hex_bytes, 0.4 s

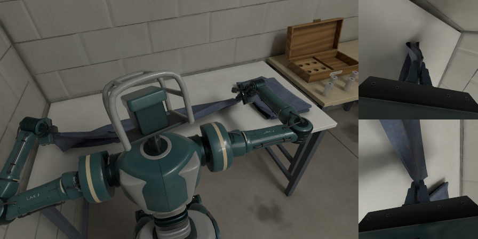R 284 776 1002, -23 78 58, -20 -62 76, 8. L -638 712 711, -20 82 54, -21 -57 80, 7. Base. Camera 1673, -5 67 74, 100 7 0

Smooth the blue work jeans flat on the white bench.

80281C7F27C08478BDF217E6A8E6E87D086B892F2F800800800
